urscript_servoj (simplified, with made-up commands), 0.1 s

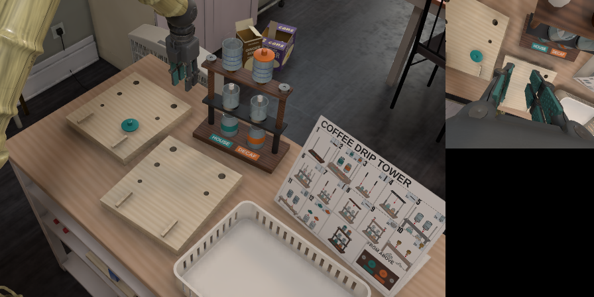R joints 139 9 -7 95 -4 -42 4, 784 -362 1165, 0 -1 -100, -22 -98 1, 34. Torso joints 816. Base. Camera -210 -840 2089, 63 22 -75, 35 -94 2
servoj([2.4210, 0.1556, -0.1158, 1.6657, -0.0681, -0.7405, 0.0773])
rq_move(177)
set_torso([0.816])
set_base([0.000, 0.000, 0.0000])

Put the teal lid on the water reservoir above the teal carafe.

servoj([2.3737, 0.0997, -0.0776, 1.6969, -0.0373, -0.6698, 0.1294])
set_base([0.000, 0.000, 0.0005])
